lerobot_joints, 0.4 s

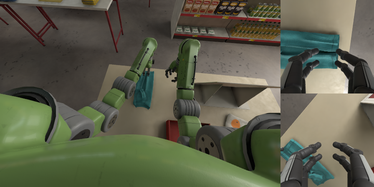R joints -1 -5 72 50 110 162 -120, 524 -181 108, 0 4 -100, -64 -77 -3, 30, tips 19 -23 147, 18 23 147, -18 23 146, -18 -23 147. L joints -20 27 39 37 46 -129 -116, 601 11 49, 0 1 -100, 100 -5 0, 45, tips 19 30 146, 18 -30 147, -18 -30 147, -18 30 147. Torso joints 665. Base. Camera 95 6 690, 42 5 -91, 11 -99 0
{"right_j1.pos": -1.0, "right_j2.pos": -5.1, "right_j3.pos": 72.2, "right_j4.pos": 50.4, "right_j5.pos": 110.2, "right_j6.pos": 161.6, "right_j7.pos": -120.3, "right_grip.pos": 24, "right_thumb_x.pos": 18.6, "right_thumb_y.pos": -23.0, "right_thumb_z.pos": 146.5, "right_index_x.pos": 18.4, "right_index_y.pos": 22.7, "right_index_z.pos": 146.5, "right_middle_x.pos": -18.4, "right_middle_y.pos": 22.8, "right_middle_z.pos": 146.2, "right_ring_x.pos": -18.4, "right_ring_y.pos": -23.1, "right_ring_z.pos": 146.9, "left_j1.pos": -19.9, "left_j2.pos": 27.2, "left_j3.pos": 38.9, "left_j4.pos": 37.0, "left_j5.pos": 46.3, "left_j6.pos": -129.5, "left_j7.pos": -116.2, "left_grip.pos": 35, "left_thumb_x.pos": 18.7, "left_thumb_y.pos": 30.3, "left_thumb_z.pos": 146.5, "left_index_x.pos": 18.4, "left_index_y.pos": -30.2, "left_index_z.pos": 147.0, "left_middle_x.pos": -18.4, "left_middle_y.pos": -29.9, "left_middle_z.pos": 146.8, "left_ring_x.pos": -18.4, "left_ring_y.pos": 29.9, "left_ring_z.pos": 146.8, "t1.pos": 665.3, "forward.pos": 0.0, "left.pos": 0.0, "turn_left.pos": 0.0}

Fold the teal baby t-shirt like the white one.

{"right_j1.pos": -1.0, "right_j2.pos": -5.0, "right_j3.pos": 72.2, "right_j4.pos": 50.4, "right_j5.pos": 110.2, "right_j6.pos": 161.6, "right_j7.pos": -120.3, "right_grip.pos": 24, "right_thumb_x.pos": 18.6, "right_thumb_y.pos": -23.5, "right_thumb_z.pos": 146.7, "right_index_x.pos": 18.4, "right_index_y.pos": 23.3, "right_index_z.pos": 147.2, "right_middle_x.pos": -18.4, "right_middle_y.pos": 22.7, "right_middle_z.pos": 146.3, "right_ring_x.pos": -18.4, "right_ring_y.pos": -23.0, "right_ring_z.pos": 146.9, "left_j1.pos": -20.0, "left_j2.pos": 27.0, "left_j3.pos": 35.8, "left_j4.pos": 37.9, "left_j5.pos": 43.7, "left_j6.pos": -125.3, "left_j7.pos": -118.8, "left_grip.pos": 35, "left_thumb_x.pos": 18.7, "left_thumb_y.pos": 30.4, "left_thumb_z.pos": 146.5, "left_index_x.pos": 18.4, "left_index_y.pos": -30.3, "left_index_z.pos": 146.9, "left_middle_x.pos": -18.4, "left_middle_y.pos": -29.5, "left_middle_z.pos": 146.7, "left_ring_x.pos": -18.4, "left_ring_y.pos": 29.5, "left_ring_z.pos": 146.8, "t1.pos": 665.3, "forward.pos": 0.1, "left.pos": 0.1, "turn_left.pos": 0.0}
